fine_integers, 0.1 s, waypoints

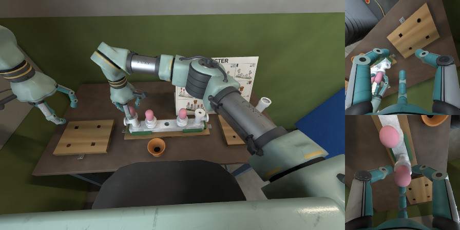R 469 168 165, 0 0 -100, -67 74 0, 51, tips 0 -34 146, 29 17 147, -29 17 147. L 400 371 254, 0 0 -100, 11 99 0, 63, tips 0 40 146, 34 -19 146, -34 -20 146. Base. Head -3 53. Camera 100 0 612, 60 -3 -80, -5 -100 0
46852,16773,16455,11258,-29326,7,5131,0,-3361,14623,2939,1654,14652,-2927,1655,14652,40023,37118,25400,-1780,-31354,16,6276,0,3953,14633,3398,-1940,14606,-3430,-1956,14622,0,0,0,-460,9225

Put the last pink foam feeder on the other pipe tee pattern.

46799,15776,20446,11296,-29339,52,5129,0,-3304,14611,2889,1661,14638,-2985,1640,14646,40039,37100,25395,-1778,-31353,-7,6246,0,3962,14631,3396,-1920,14598,-3371,-1913,14615,0,0,2,-293,9226
